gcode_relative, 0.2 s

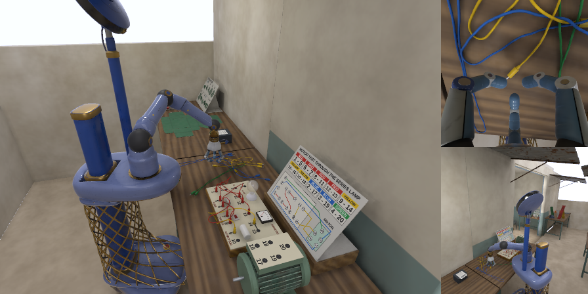R 390 348 48, 0 -1 -100, 1 -100 1, 28, tips 0 -22 132, 19 11 133, -19 11 133. Base. Camera 472 -1036 909, -3 88 -48, 100 3 1

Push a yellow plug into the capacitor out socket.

G91 G1 X-0.5 Y1.7 Z-0.8 A0.0 B0.0 C0.0 S28.4
